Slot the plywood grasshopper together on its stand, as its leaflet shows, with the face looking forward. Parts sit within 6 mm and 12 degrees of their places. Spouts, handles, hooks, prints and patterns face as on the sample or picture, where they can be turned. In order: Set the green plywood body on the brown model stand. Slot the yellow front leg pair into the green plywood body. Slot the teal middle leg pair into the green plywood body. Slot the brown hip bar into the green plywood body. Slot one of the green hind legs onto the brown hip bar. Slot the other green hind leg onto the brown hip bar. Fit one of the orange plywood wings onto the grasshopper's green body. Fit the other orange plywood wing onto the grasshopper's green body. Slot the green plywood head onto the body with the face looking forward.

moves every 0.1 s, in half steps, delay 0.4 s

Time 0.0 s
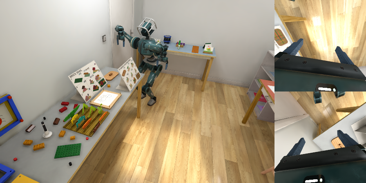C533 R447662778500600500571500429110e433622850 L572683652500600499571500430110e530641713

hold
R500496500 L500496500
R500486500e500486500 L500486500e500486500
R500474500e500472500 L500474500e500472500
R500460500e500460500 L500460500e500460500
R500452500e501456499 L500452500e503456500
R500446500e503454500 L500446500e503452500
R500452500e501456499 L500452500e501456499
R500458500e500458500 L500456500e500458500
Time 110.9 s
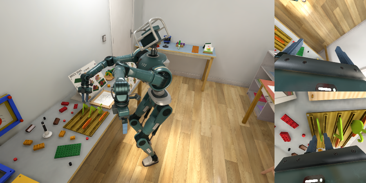C533 R389714525495594466599500484024e436648604 L483645393500600500527500404110e477604467

R500512500
hold
R500502500
R500500500500500500476
hold
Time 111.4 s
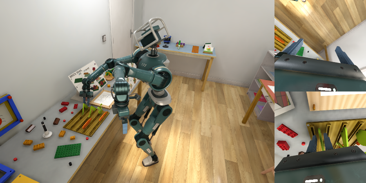C533 R389725527495594466599500484024e437654603 L483645393500600500527500404110e477604467

hold
hold
hold
hold
hold
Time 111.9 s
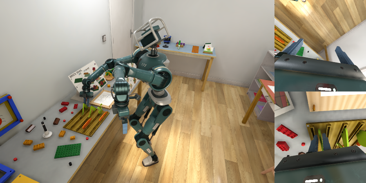C533 R390726527495594466599500485011e437654603 L483645393500600500527500404110e477604467

hold
R500494500
R500486500
R500468500
R500452500
R500434507502496499500
R503424518502490499500
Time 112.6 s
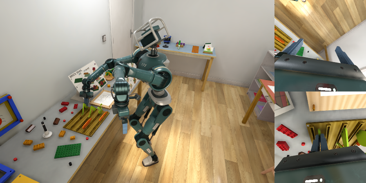C533 R390725527495594466599500484005e437654603 L483645393500600500527500404110e477604467

R507424537503478500500
R511432559504466499500
R513440582504454499500
R515446598507444500500
R516452607508438501500
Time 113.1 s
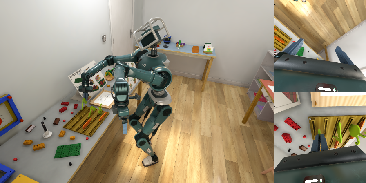C533 R390710530496594467599500489005e436647607 L483645393500600500527500404110e477604467

R516452610507436502500
R515452613507436502500
R515452613507436502500
R515456613508434504500
R514460614506434505500
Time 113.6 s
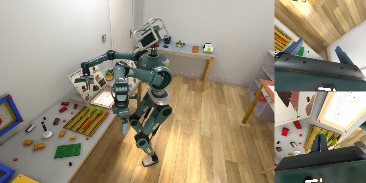C533 R393695553509596473594501535005e437639623 L483645393500600500527500404110e477604467

R513470617506434505500
R515478618505434506500
R513486619505432506500
R512490622503430508500
R511492621501430509500
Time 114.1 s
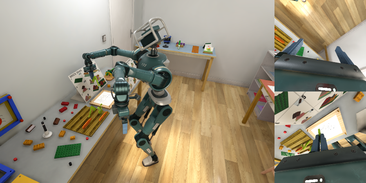C533 R397684582517598487559501581005e443634638 L483645393500600500527500404110e477604466

R511494621501430509500e551494557
R511494621501430509500e555494554
R512494618499430508500e558498552
R512494618498428507500e560502548
R512496618498428507500e558502542
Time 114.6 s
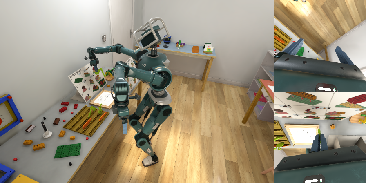C533 R400681614514599499502501600005e454632654 L483645393500600500527500404110e477604466

R511500616496430508500e557502538
R510508612495432506500
R511522606495436506500
R510538599496440505500
R509550583497450502500
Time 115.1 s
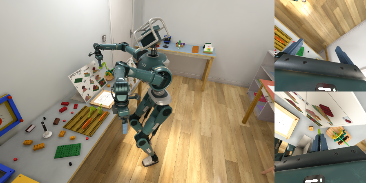C533 R403679645506600504442500581005e469632667 L483645393500600500527500404110e477603467

R504554564497460502500
R503546542497472502500
R503532528498482501500
R502516513
hold
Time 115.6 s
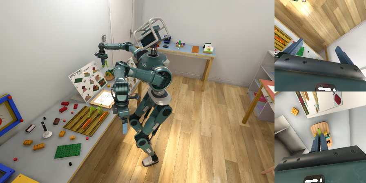C533 R406688670501600501409500543005e480633673 L483645393500600500527500404110e477603467

hold
hold
B499499500
B496495500
B491488500
B485479500
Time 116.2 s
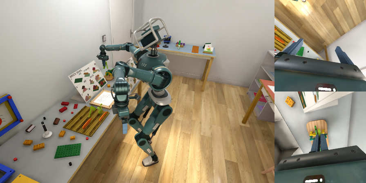C533 R406694675500600500405500532005e482634674 L483645393500600500527500404110e477603467

B481473500
B478470500
B479471500
B482475500
B488483500
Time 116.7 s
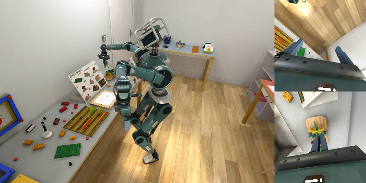C533 R409693681500600500405500532005e484634679 L486646399500600500527500404110e479604472

B494492500
hold
hold
hold
hold
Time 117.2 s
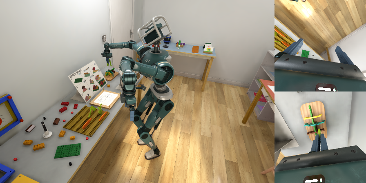C533 R414694697500600499405500532005e489634695 L491645415500600499527499404110e484603487

hold
hold
R501510504
R501522512
R501538522
R500548524502500499500
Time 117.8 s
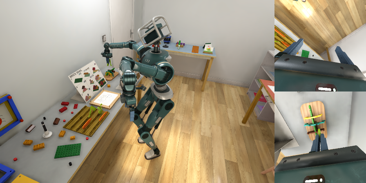C533 R414694696500600500405500532005e489634695 L491645414500600500527500404110e485603488

R501548522
R501542514
R500528507
R500514503
R500506500
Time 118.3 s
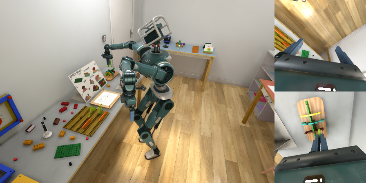C533 R414700700501600500405501532005e489635695 L491645414500600500527500404110e485603488

R500502500
hold
hold
R500502500
R500504500
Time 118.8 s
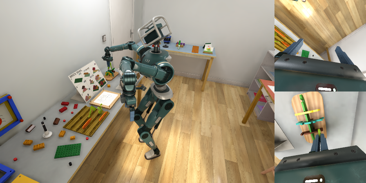C533 R414707702501600500405501532005e487636694 L491645414500600500527500404110e485603488

R500508500
R498512501
R498514501
R500514503
R500512503
R500510503
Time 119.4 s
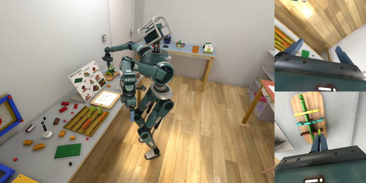C533 R414708702501600500405501532005e487636694 L491645414500600500527500404110e485603488

hold
hold
hold
R498502501499502498500
R497504500498506494500
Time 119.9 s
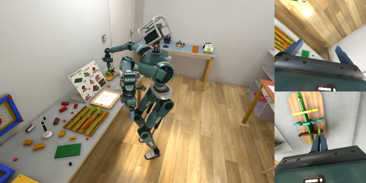C533 R414711702501600500405501532005e486637693 L491645414500600500527500404110e485603488

R497508500499508491500
R497512500500508493500
R500516500499506496500
R500516500
R500514500499500498500
R500512500
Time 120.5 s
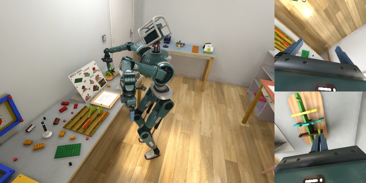C533 R414712702505600499407505536005e484637692 L491645414500600500527500404110e485603488

hold
hold
hold
hold
R500504500499500498500
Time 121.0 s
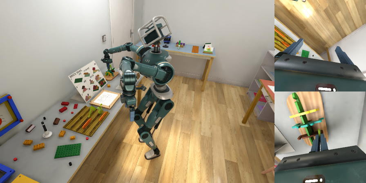C533 R414715702506600498408507538005e481638691 L491645414500600500527500404110e485603488

R499506498498500494500
R499508498497498490500
R500512500497498490500
R500518500
R502522499499500498500
R502522499
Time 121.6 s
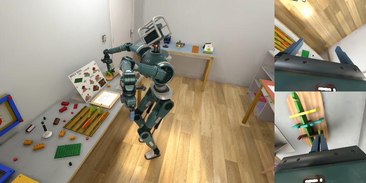C533 R414715702508600498408509538005e480639690 L491645414500600500527500404110e485603488

R503524500
R503528500
R504530499
hold
hold
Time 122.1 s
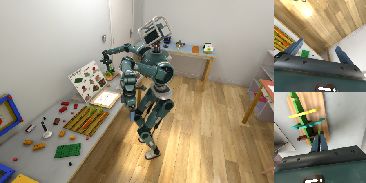C533 R414717702513599497408513537005e476641687 L491645414499600500527500404110e485603488

R504526499498498501500
R503520498499496506500
R505512496501494512500
R505502496502492516500
R503498498502492513500
R503496498501494509511
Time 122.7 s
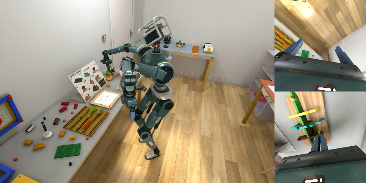C533 R414717702512599497408512538005e477641688 L491646414499600500527500404110e485604488

hold
R500498500
hold
hold
hold
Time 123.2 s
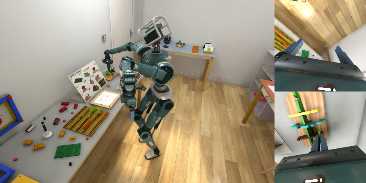C533 R414716702502600499406502533005e484638692 L491645414500600500527500404110e485604488

hold
hold
hold
hold
R500496500
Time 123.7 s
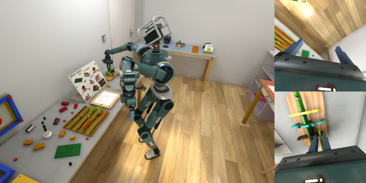C533 R414716702502600499405502533016e485638693 L491645414500600500527500404110e485603488

R500488500
R500472497500502500500
R500460490500506500508
R500446476502512499500
R499438458502520499500
R500436438503530498500
R499438421503538498500
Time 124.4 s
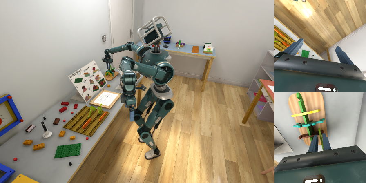C533 R414712701501600499406502534016e486637693 L491645414500600500527500404110e485603488

R498440410503544498500
R498444405505546496500
R497452401504548495500
R496462396504550495500e463490480 Le500500500
R498476392504552495500
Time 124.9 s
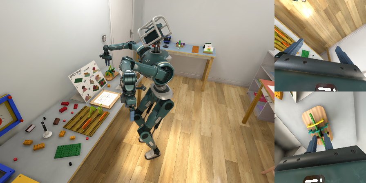C533 R414696687502600501417501555024e488635694 L491645414500600500527500404110e485603488

R497484391504554495500
R500492388501556494500
R499498387501556494500
R499504387501556494500
R496510386500556493500
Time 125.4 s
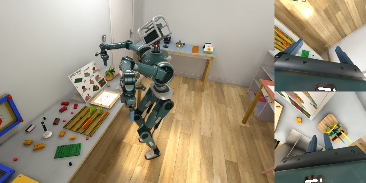C533 R414686660507600503449501586024e480633690 L491645414500600500527500404110e485603488

R496514386500556493500
R497518388500554493500
R499520387498554494500e453502445
R496520386498556494500
R496518386498556494500
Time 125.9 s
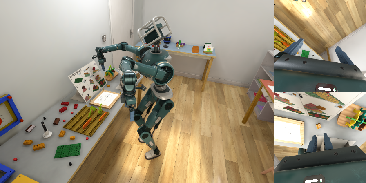C533 R413687631513599499496501600024e466634680 L491645414500600500527500404110e485603488

R496518386496554495500
R496520386496554495500
R495520385496556495500
R495520385495556496500
R493520386495554496500
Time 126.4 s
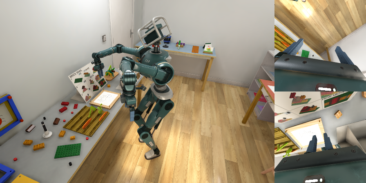C533 R413692601517598491543500590024e454636664 L491645414500600500527500404110e485604488

R495520388495554496500
R495520385495554496500
R495520388494554499500
R493520386494556499500
R492518387494556499500
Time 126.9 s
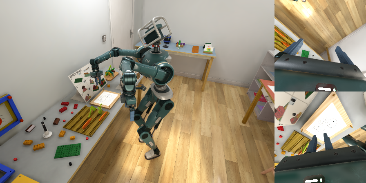C533 R411697571514597480581500559024e446639647 L491645414500600500527500404110e485604488

R492518387493554498500
R492520387493554500500
R492520394493552500500
R493514416496542501500
R495510442497530502500
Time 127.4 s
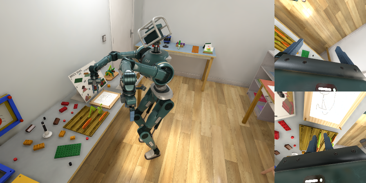C533 R410702541504596472599500514024e443643626 L491645414500600500527500404110e485604488

R496506454497522502500e517528455
R497506458497518502500e529570454
R497508465498518501500e537582453
R496510481500514500500e531558465
R495504494500508500500e515524484
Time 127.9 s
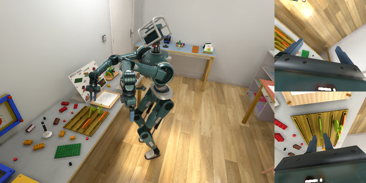C533 R408706519492595468597501477024e445645605 L491645414500600500527500404110e485604488

hold
hold
hold
R502510506
R505522514e505526514
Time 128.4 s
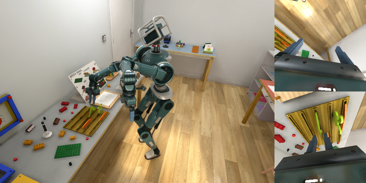C533 R408707513488594468594500466024e452658595 L491645414500600500527500404110e485603488

R508540524e508542524
R510552527e510544530
R507560522e512538523
R503558515
R502548506
R501536502
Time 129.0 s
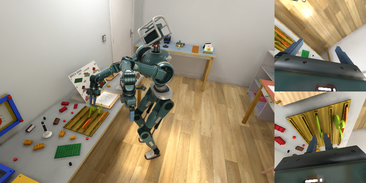C533 R409711515488594468594500466024e453663598 L491645414500600500527500404110e485604488

R500522500498500501500
R500512500
hold
hold
R500502500500500500476
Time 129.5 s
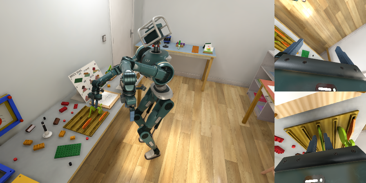C533 R410724519488594468594500466024e455670601 L491645414500600500527500404110e485603488

hold
hold
hold
R500498500
hold
